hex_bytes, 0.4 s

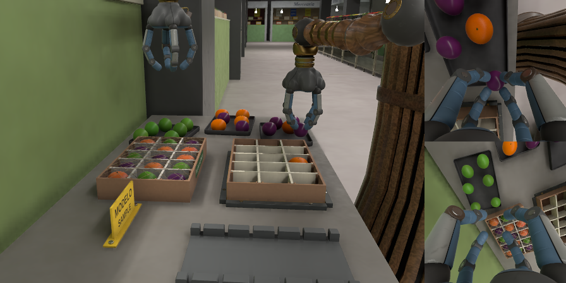R -128 116 1228, 0 100 0, 28 0 -96, 56, tips 0 -38 179, 38 0 179, 0 38 179, -38 0 179. L 285 305 1241, 0 100 0, 82 -1 57, 33, tips 0 27 178, 27 0 178, 0 -26 178, -26 0 178. Camera 1195, 0 28 96, 100 0 0

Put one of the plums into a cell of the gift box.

800800800800800800B6A8008008008008008008008008008008008007FD7FF7AC800800800E7F800800800800800800800800800800800800
